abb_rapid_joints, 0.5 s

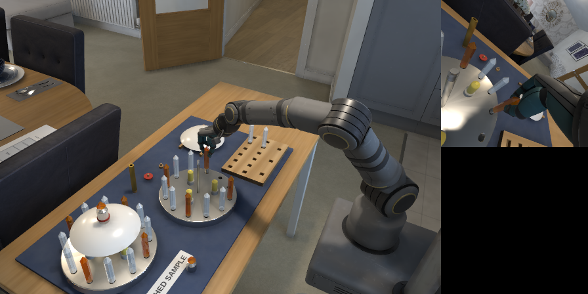R joints -47 36 -59 99 43 28 -13, 579 -6 936, 0 0 -100, 96 -27 0, 5, tips 13 28 104, 13 54 105, 6 37 56. Torso joints 508. Base. Camera 143 774 1607, 36 -72 -59, -88 -47 4
MoveAbsJ [-47.4,36.2,-59.4,99.2,43.1,28.2,-13.2], vmax, fine, tool0;
g_MoveTo 5.1;
Set_thumb [12.6,27.7,104.5];
Set_index [12.7,53.8,105.1];
Set_middle [5.8,37.1,56.5];
Set_torso [508.3];
Set_base [0.0,0.0,0.0];

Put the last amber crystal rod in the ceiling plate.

MoveAbsJ [-46.3,36.6,-57.4,100.4,44.3,26.0,-14.3], vmax, fine, tool0;
g_MoveTo 0.0;
Set_thumb [12.8,31.6,103.4];
Set_index [13.0,49.7,104.1];
Set_middle [5.7,37.1,55.8];
Set_base [-0.1,-0.1,0.0];
